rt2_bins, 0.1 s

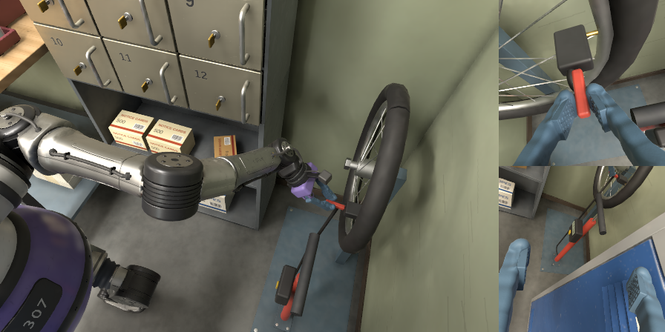R 402 -70 891, 31 79 -53, 94 -19 27, 100. L 660 480 730, 75 0 -66, 0 -100 0, 12. Camera 590 16 1492, -18 54 -82, 95 32 0

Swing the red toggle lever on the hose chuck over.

0 128 128 128 128 128 128 0 133 128 134 128 128 128 255
